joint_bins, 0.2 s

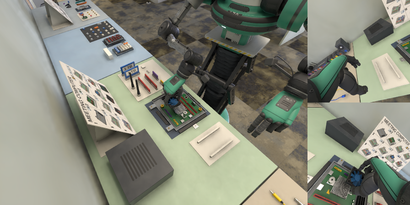R joints 41 18 -62 101 8 -92 73, 473 -9 98, 1 1 -100, 97 -22 1, 35, tips 15 12 125, 15 79 125, 6 45 63, -10 42 56, -22 42 51. L joints -7 57 12 129 49 -78 26, 413 328 212, 0 -1 -100, -100 1 0, 68, tips 16 -5 125, 23 -88 126, 6 -89 126, -10 -40 66, -21 -39 59. Torso joints 381. Base. Camera 846 295 703, -39 -47 -79, -72 69 -5

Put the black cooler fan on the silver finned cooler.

124 123 123 130 124 126 130 52 128 128 128 128 128 128 128 128 128 128 128 128 128 128 128 128 128 127 128 128 128 128 181 128 128 128 128 128 128 128 128 128 128 128 128 128 128 128 128 128 128 128
